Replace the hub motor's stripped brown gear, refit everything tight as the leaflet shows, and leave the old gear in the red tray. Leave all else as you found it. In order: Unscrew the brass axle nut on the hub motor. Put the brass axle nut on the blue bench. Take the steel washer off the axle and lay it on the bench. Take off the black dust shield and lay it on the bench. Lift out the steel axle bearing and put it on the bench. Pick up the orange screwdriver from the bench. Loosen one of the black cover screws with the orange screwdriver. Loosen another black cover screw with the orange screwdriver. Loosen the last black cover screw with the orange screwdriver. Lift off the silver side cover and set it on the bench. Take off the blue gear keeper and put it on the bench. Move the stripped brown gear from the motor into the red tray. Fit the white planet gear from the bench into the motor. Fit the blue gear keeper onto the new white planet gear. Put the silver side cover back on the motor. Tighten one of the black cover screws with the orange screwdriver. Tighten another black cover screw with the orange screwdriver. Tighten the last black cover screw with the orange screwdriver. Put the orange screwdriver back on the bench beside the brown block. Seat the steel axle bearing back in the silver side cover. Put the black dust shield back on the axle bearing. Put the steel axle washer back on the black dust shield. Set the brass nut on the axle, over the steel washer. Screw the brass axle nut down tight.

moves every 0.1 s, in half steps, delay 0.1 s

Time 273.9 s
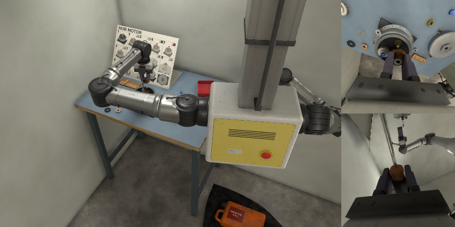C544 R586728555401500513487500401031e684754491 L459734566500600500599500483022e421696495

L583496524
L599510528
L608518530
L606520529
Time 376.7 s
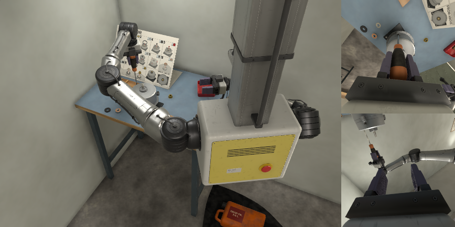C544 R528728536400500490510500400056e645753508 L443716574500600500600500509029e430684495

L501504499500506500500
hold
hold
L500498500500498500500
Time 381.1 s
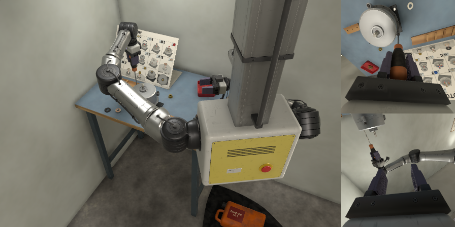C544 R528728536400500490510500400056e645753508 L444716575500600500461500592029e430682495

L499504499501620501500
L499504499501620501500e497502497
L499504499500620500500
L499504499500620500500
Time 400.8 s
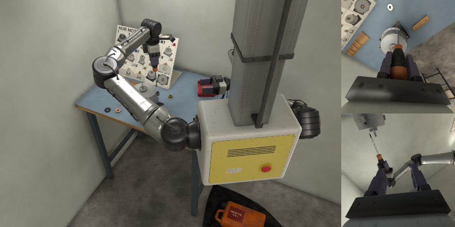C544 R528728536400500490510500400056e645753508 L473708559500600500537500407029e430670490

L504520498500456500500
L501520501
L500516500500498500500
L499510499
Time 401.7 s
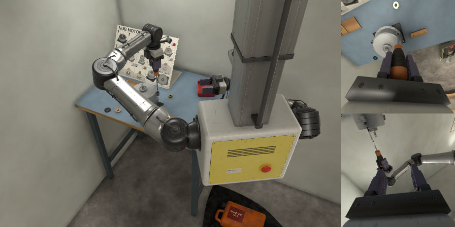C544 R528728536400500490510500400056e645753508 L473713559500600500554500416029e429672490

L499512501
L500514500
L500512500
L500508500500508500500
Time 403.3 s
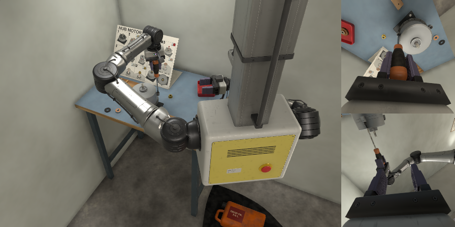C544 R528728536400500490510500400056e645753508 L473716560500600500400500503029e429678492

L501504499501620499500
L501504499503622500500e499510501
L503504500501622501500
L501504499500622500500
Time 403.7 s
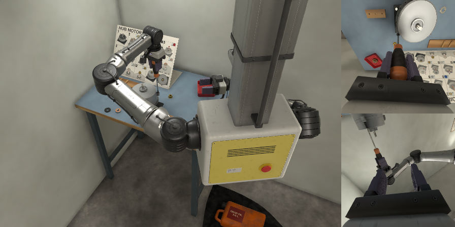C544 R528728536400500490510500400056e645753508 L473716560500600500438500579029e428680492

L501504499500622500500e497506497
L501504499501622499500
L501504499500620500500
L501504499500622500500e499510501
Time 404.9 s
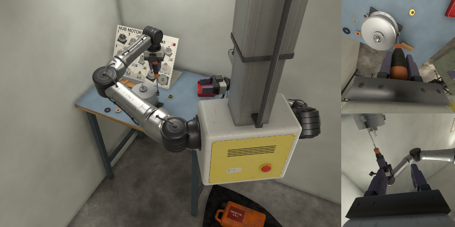C544 R528728536400500490510500400056e645753507 L473716559500600500595500469029e428684493

L500504500500506500500
hold
hold
L501496499501498501500
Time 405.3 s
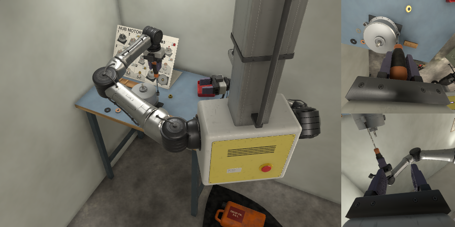C544 R528728536400500490510500400056e645753507 L473716559500600500593500463029e428684493

L501492499501488501500
L501490499500446500500e501488499
L501494501500404500500e501490499
L501498501500382500500
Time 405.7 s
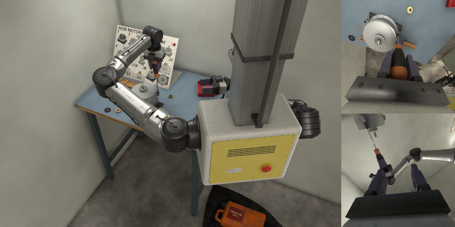C544 R528728536400500490510500400056e645753508 L473715559500600500599500488029e428683493

L501500501500378500500e500492497
L501500501500376500500
L501498501500376500500
L501500501500376500500e500492497
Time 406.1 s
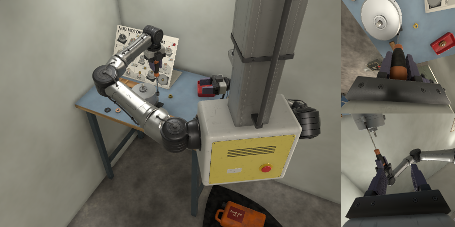C544 R528728536400500490510500400056e645753508 L473715559500600500572500570029e428682493

L501500501500376500500
L500498500500376500500
L499500501500376500500e501490499
L499500501500376500500
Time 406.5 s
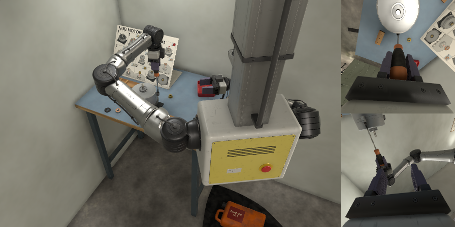C544 R528728536400500490510500400056e645753508 L474715559500600500491500600029e428680492

L500498503500376500500
L499500501500376500500e501490499
L499500501500376500500
L497498500500376500500
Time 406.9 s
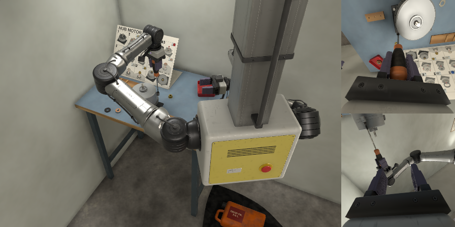C544 R528728536400500490510500400056e645753508 L473715560500600500416500554029e429678492

L497498500501376499500e500490497
L497500500501376499500
L499500499500376500500
L499500499500376500500e501488499
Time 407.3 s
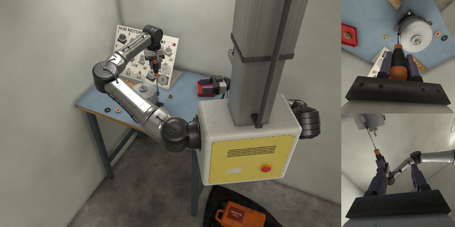C544 R528728536400500490510500400056e645753508 L473715560500600500405500468029e429677492

L500498500500380500500
L500498500500398500500
L500500500500422500500e501494499
L499508499500456500500
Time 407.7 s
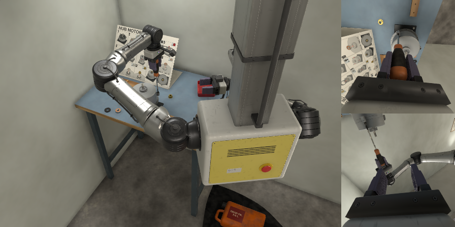C544 R528728536400500490510500400056e645753508 L473714560500600500456500410029e429675491

L500514500500492500500
L500510500500546500500
L500504500500592500500e500506503
L500504500500616500500
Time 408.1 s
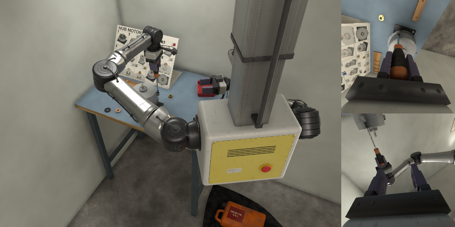C544 R528728536400500490510500400056e645753508 L473716560500600500448500415029e429676491

L501504501500620500500
L501504501500622500500e500510503
L501504501500622500500
L501504499500622500500
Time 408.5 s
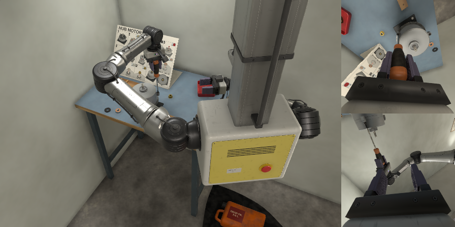C544 R528728536400500490510500400056e645753508 L473716560500600500401500483029e429677492

L501504499500622500500e499508501
L501504499500622500500
L501504499500622500500
L501504499500620500500e499510501
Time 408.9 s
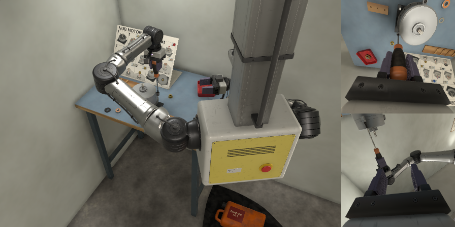C544 R528728536400500490510500400056e645753508 L473716560500600500424500565029e428680492

L501504499500622500500
L501504499500622500500e497506497
L500504497501622499500
L499504499501622499500
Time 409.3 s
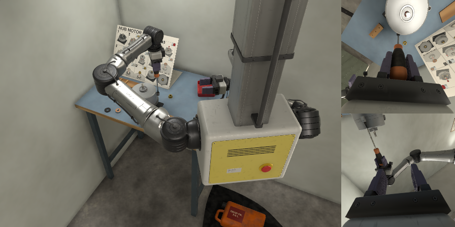C544 R528728536400500490510500400056e645753508 L474716559500600500500500600029e428681492

L500504500500622500500e497506497
L500504500501620501500
L500504500501620501500
L499504499501620499500e496506496
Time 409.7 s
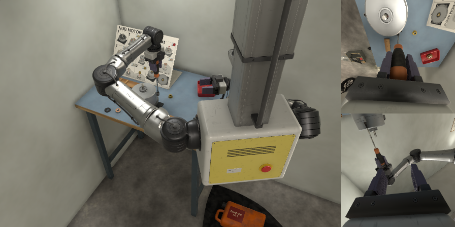C544 R528728536400500490510500400056e645753508 L473716559500600500576500565029e428682493

L499504499501622499500
L499504499500622500500
L500504500501614501500
L500504500500572500500
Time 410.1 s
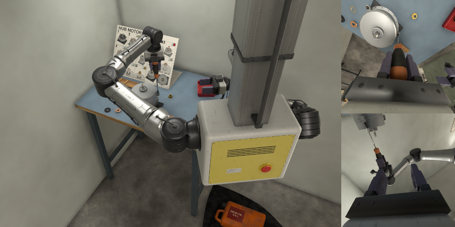C544 R528728536400500490510500400056e645753508 L473716559500600500599500485029e428684493

L500504500500528500500
L500504500500506500500
hold
L500502500
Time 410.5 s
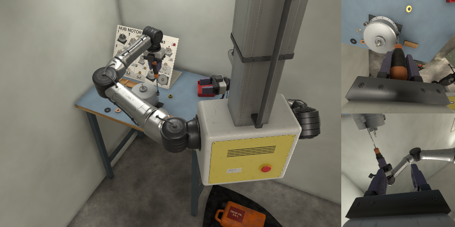C544 R528728536400500490510500400056e645753508 L473716559500600500593500464029e428684493

L500496500500498500500
L500492500500488500500e501488499
L501490499500448500500e501486499
L503494500500404500500e500490497
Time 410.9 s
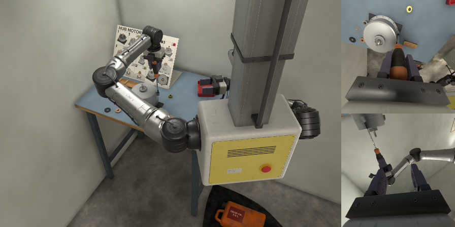C544 R528728536400500490510500400056e645753508 L473715559500600500598500479029e428683492

L501498501500382500500
L501500501500378500500
L501500501500376500500e500490497
L501500501500376500500
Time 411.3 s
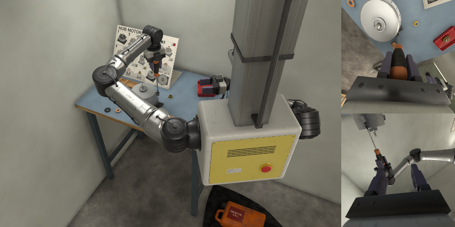C544 R528728536400500490510500400056e645753508 L473715559500600500579500561029e428682492

L501498501500376500500
L501500501500376500500e501490499
L501500501500376500500
L499500501500376500500
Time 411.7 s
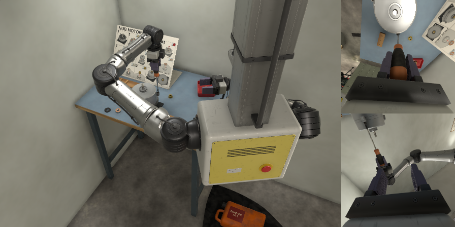C544 R528728536400500490510500400056e645753508 L474715559500600501502499600029e428680492

L499500501499376499500e501490499
L499500501499376499500
L499498501500376500500
L499500501500376500500
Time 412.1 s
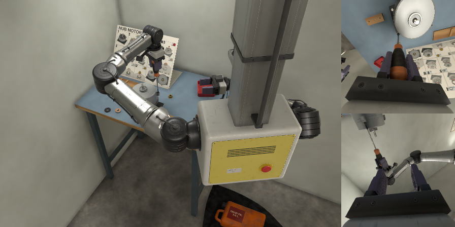C544 R528728536400500490510500400056e645753508 L473715560500600500423500563029e428678492

L499498501500376500500e503488500
L499500501500376500500
L497498500500376500500
L499500499500376500500e501490499
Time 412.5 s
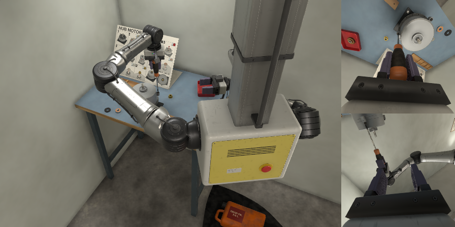C544 R528728536400500490510500400056e645753508 L473715560500600500405500468029e429677492

L499498499500376500500
L499500499500380500500e501486496
L499500499501398499500
L499500499500422500500
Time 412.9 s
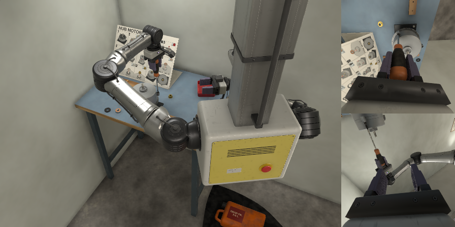C544 R528728536400500490510500400056e645753508 L473715560500600500450500413029e429674491

L499506499500456500500
L500512500500492500500
L501510501500546500500
L501506501500592500500e500506503
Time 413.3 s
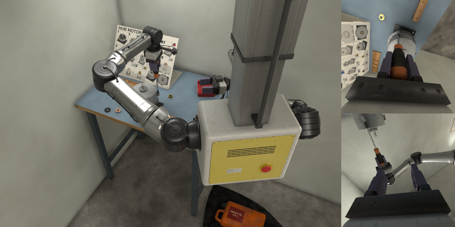C544 R528728536400500490510500400056e645753508 L473716560500600500456500410029e429675491

L501504501500614500500
L501504501500620500500
L501504501500622500500e499510501
L500504500500622500500
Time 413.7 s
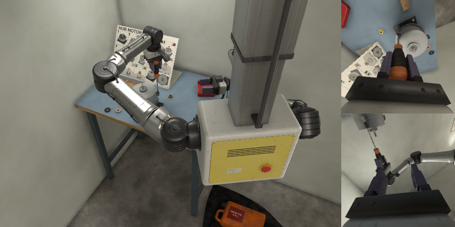C544 R528728536400500490510500400056e645753508 L473716560500600500404500473029e429677492

L501504499500620500500
L501504499500622500500e500508503
L501504499500622500500
L501504499500622500500
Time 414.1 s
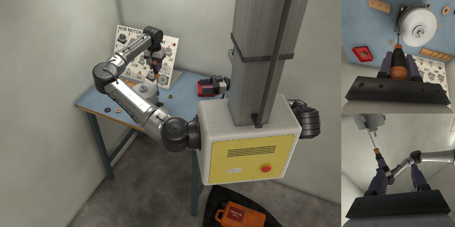C544 R528728536400500490510500400056e645753508 L473716560500600500417500556029e428678492

L501504499501622501500e499508501
L501504499501620501500
L500504500500622500500
L500504500500622500500e497508497
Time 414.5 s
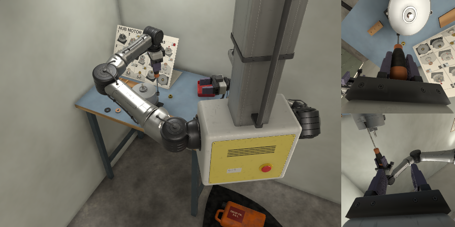C544 R528728536400500490510500400056e645753508 L474716560500600499500501600029e428680492

L499504499500622500500
L500504497503622500500
L500504497503620500500e497510500
L500504500501620501500
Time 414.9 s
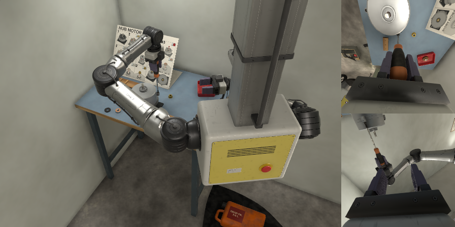C544 R528728536400500490510500400056e645753508 L473716559500600500568500573029e428682492

L499504501500622500500e499502499
L499504501500622500500
L499504499501622499500
L499504499503614500500
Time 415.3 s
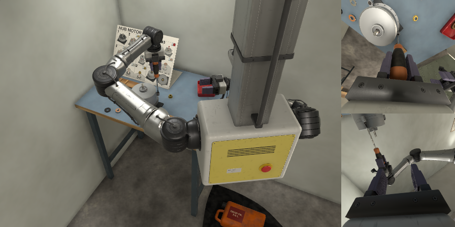C544 R528728536400500490510500400056e645753508 L473716559500600500600500495029e428683493

L500504500500572500500
L501504501500530500500
hold
hold
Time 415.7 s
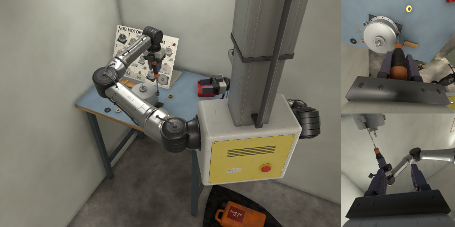C544 R528728536400500490510500400056e645753508 L473716559500600500593500463029e428684493

L500496500500498500500
L500492500500488500500e500488497
L501490499500448500500e501486499
L501494501500404500500e501490499
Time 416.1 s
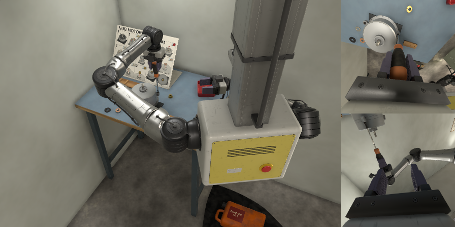C544 R528728536400500490510500400056e645753508 L473715559500600500598500479029e428682492

L501498501500382500500
L503500500500378500500
L503500500500378500500e500490497
L501500501500376500500
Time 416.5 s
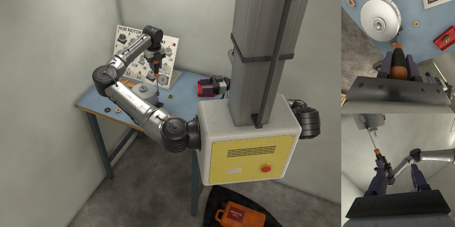C544 R528728536400500490510500400056e645753508 L474715559500600500579500561029e428682492

L500498503500376500500
L500500503500376500500e501490499
L501500501500376500500
L500498500500376500500
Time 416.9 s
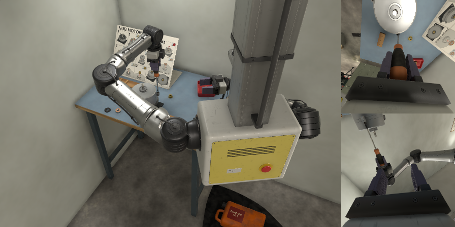C544 R528728536400500490510500400056e645753508 L474715560500600500501500600029e428679492

L499500501500376500500e501490499
L499500501500376500500
L499498501499376499500
L499500501499376499500e501490499
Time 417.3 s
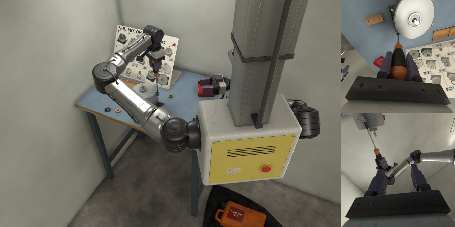C544 R528728536400500490510500400056e645753508 L473715560500600500423500563029e429678492

L499500501500376500500
L499498501500378500500
L497498500500378500500e501490499
L497498500500376500500
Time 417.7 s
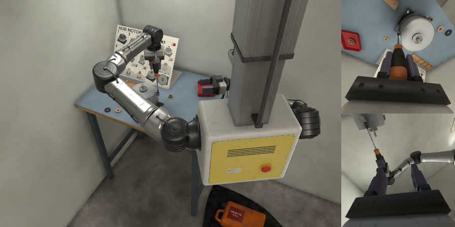C544 R528728536400500490510500400056e645753508 L473715560500600500402500479029e429676492

L499500499500376500500
L499500499500378500500e501486496
L499500499500398500500
L499500499500422500500
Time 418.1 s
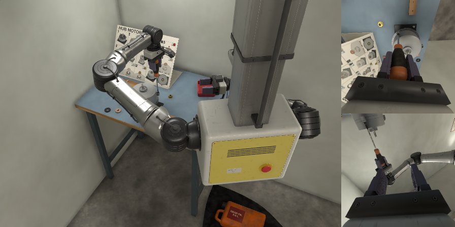C544 R528728536400500490510500400056e645753508 L473715560500600500450500413029e429674491

L500508500500456500500
L500512500500492500500
L500510500500546500500
L500504500500592500500e499508501
